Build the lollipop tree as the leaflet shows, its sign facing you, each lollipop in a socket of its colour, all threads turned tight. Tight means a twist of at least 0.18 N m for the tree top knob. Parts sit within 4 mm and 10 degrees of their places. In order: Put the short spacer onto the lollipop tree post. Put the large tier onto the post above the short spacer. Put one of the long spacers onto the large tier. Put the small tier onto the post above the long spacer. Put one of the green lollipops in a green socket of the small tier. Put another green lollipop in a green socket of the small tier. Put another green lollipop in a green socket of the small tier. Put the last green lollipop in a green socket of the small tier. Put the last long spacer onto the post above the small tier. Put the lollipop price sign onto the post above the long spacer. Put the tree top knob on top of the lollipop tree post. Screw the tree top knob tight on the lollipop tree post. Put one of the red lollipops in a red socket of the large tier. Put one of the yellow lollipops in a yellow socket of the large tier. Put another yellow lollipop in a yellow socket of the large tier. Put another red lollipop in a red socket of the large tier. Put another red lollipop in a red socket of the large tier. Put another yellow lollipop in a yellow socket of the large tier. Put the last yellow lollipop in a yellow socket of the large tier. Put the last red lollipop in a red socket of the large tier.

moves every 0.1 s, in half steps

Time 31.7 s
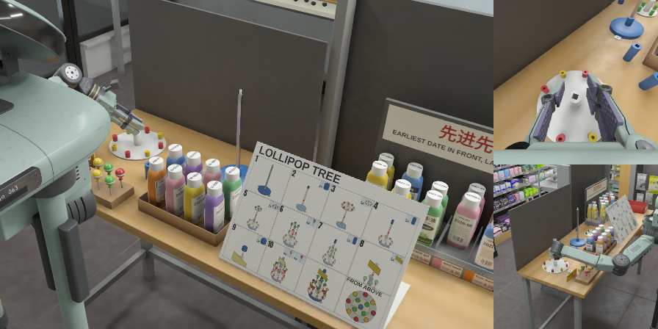C534 R423718628576564507510500400039e349693539

R500506500
hold
hold
R500512500
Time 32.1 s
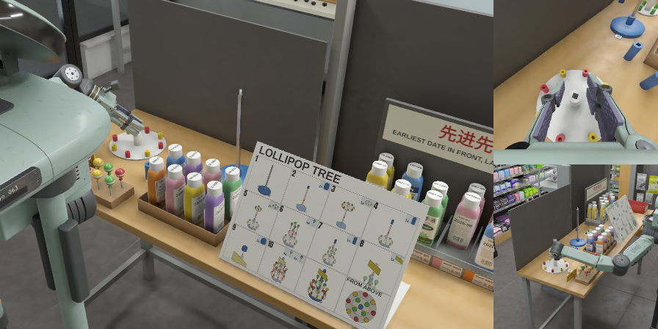C534 R423718628576564508510500400039e349693538

R500524500
R500532500
R500534500
R500532500
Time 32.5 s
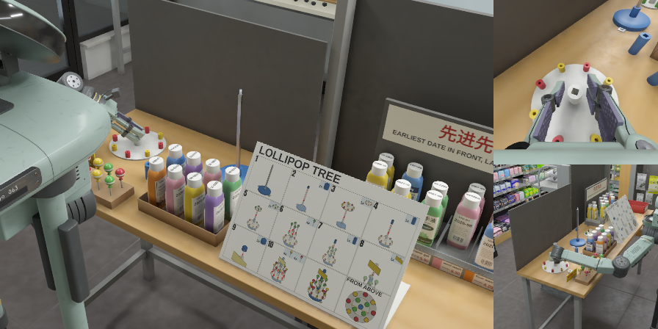C534 R423726628576564507510500400039e349696538

R500526500500500500478
R500514500
hold
hold
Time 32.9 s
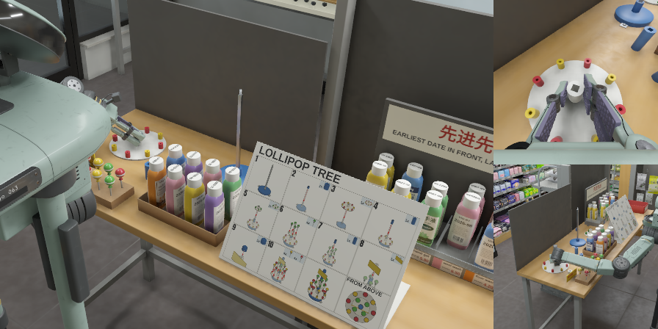C534 R423728628576564508510500400025e350698538

hold
hold
hold
hold
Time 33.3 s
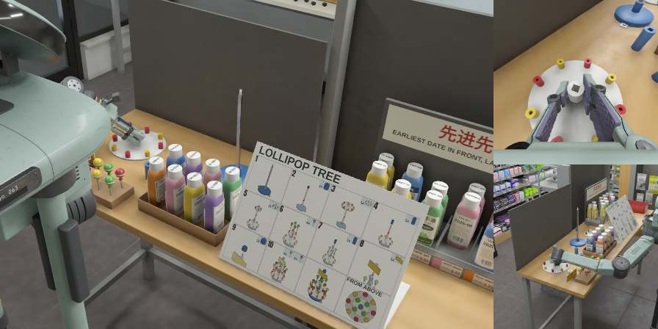C534 R423728628576564508510500400025e350698538

R502484499
R506466498
R520450490500502500500
R535442479499504498500
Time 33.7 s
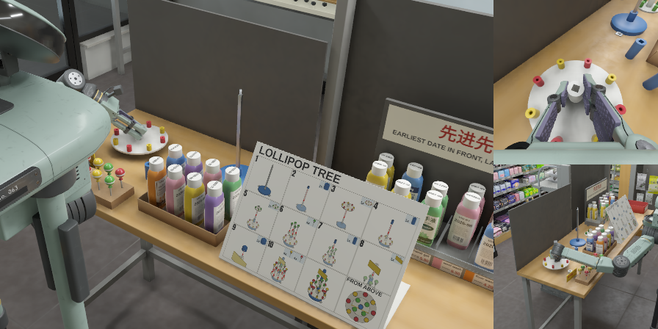C534 R426720626576564507509500400025e349695538

R551434471499506498500e499466507
R557424466499506498500
R563420464497506499500
R563422464497506499500
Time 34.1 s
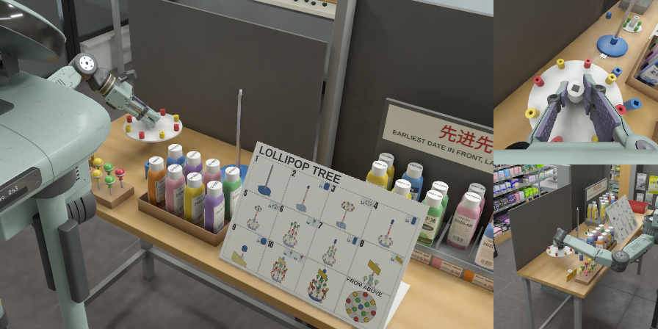C534 R439704619577564503505498400025e349687540

R566420465497506499500
R562420466497506499500
R562420466499506498500
R566422467500506500500
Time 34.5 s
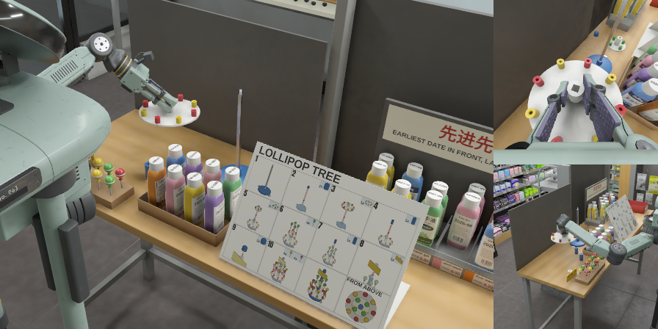C534 R453687612577564499501497400025e353678544

R565422469500506500500
R566418471500506500500
R560416473501506502500
R558416472503506501500
